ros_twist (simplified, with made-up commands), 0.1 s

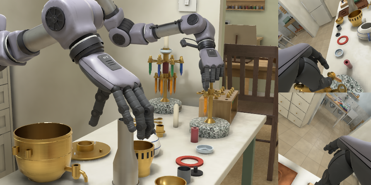R 600 -440 270, 0 0 -100, 100 0 0, 96, tips 15 -12 123, 26 105 124, 5 106 125, -16 106 122, -40 102 103. L 492 367 186, 0 1 -100, -61 79 0, 10, tips 15 -29 124, 22 -65 126, 5 -43 71, -12 -42 62, -27 -38 58. Base. Camera 989 -1107 506, -45 86 -22, 88 47 1

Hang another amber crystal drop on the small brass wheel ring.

right_twist: {linear: {x: 0.000, y: 0.000, z: 0.000}, angular: {x: 0.00, y: 0.00, z: 0.00}}
right_gripper: {position: 0.096}
right_thumb: {thumb_x: 0.000, thumb_y: 0.000, thumb_z: 0.000}
right_index: {index_x: 0.000, index_y: 0.000, index_z: 0.000}
right_middle: {middle_x: 0.000, middle_y: 0.000, middle_z: 0.000}
right_ring: {ring_x: 0.000, ring_y: 0.000, ring_z: 0.000}
right_little: {little_x: 0.000, little_y: 0.000, little_z: 0.000}
left_twist: {linear: {x: -0.014, y: 0.005, z: 0.184}, angular: {x: 0.00, y: 0.00, z: 0.00}}
left_gripper: {position: 0.012}
left_thumb: {thumb_x: 0.000, thumb_y: 0.000, thumb_z: 0.000}
left_index: {index_x: 0.000, index_y: 0.000, index_z: 0.000}
left_middle: {middle_x: 0.000, middle_y: 0.000, middle_z: 0.000}
left_ring: {ring_x: 0.001, ring_y: 0.012, ring_z: 0.017}
left_little: {little_x: 0.000, little_y: 0.000, little_z: 0.000}
cmd_vel: {linear: {x: 0.000, y: 0.000}, angular: {z: 0.00}}
